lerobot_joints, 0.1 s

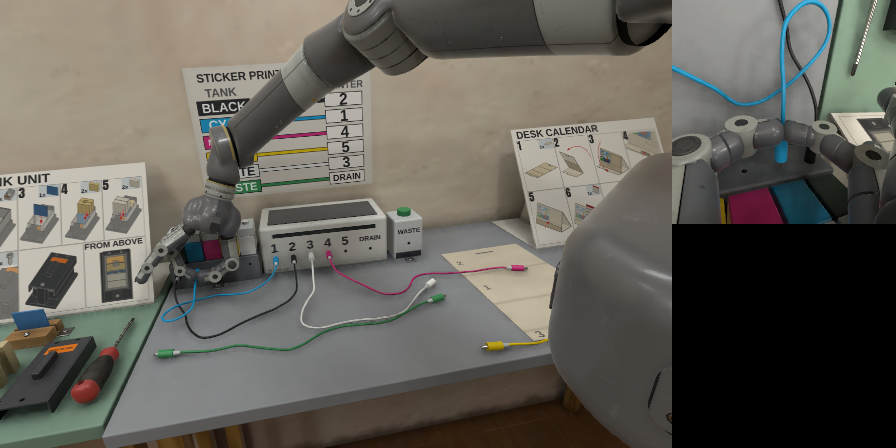R joints 16 81 34 49 -28 62 -82, 805 86 45, 7 42 -90, 46 79 40, 0, tips 0 -12 159, 30 94 176, 0 8 161, -30 95 176. Torso joints 834. Base. Camera 122 332 405, 67 -64 -36, -71 -71 -6
{"j1.pos": 16.4, "j2.pos": 80.7, "j3.pos": 34.4, "j4.pos": 49.2, "j5.pos": -27.6, "j6.pos": 62.0, "j7.pos": -81.8, "grip.pos": 0, "thumb_x.pos": 0.0, "thumb_y.pos": -11.9, "thumb_z.pos": 158.6, "index_x.pos": 30.3, "index_y.pos": 94.4, "index_z.pos": 175.8, "middle_x.pos": 0.0, "middle_y.pos": 7.8, "middle_z.pos": 161.0, "ring_x.pos": -30.3, "ring_y.pos": 95.3, "ring_z.pos": 176.4, "t1.pos": 833.6, "forward.pos": 0.0, "left.pos": 0.0, "turn_left.pos": 0.0}

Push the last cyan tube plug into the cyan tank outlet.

{"j1.pos": 15.6, "j2.pos": 82.8, "j3.pos": 34.4, "j4.pos": 45.0, "j5.pos": -28.0, "j6.pos": 64.9, "j7.pos": -84.1, "grip.pos": 0, "thumb_x.pos": 0.0, "thumb_y.pos": 3.6, "thumb_z.pos": 148.3, "index_x.pos": 30.3, "index_y.pos": 94.5, "index_z.pos": 175.7, "middle_x.pos": 0.0, "middle_y.pos": -16.4, "middle_z.pos": 143.7, "ring_x.pos": -30.3, "ring_y.pos": 95.2, "ring_z.pos": 176.5, "t1.pos": 833.3, "forward.pos": 0.1, "left.pos": 0.0, "turn_left.pos": 0.0}
